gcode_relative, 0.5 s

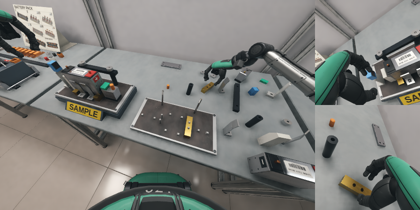R 597 -297 61, 0 1 -100, 78 63 1, 40, tips 15 19 124, 24 74 125, 6 74 125, -10 40 66, -21 39 60. L 494 437 274, -1 0 -100, -99 17 1, 36, tips 15 -21 124, 24 -72 125, 7 -72 126, -10 -40 66, -22 -39 59. Base. Head 0 45. Camera 136 0 436, 61 0 -79, 0 -100 0

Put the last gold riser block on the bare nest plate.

T1 G91 G1 X-1.1 Y2.0 Z-26.8 A-0.9 B0.0 C0.0 S40.0
T2 G91 G1 X0.0 Y0.0 Z0.0 A0.0 B0.0 C0.0 S36.6
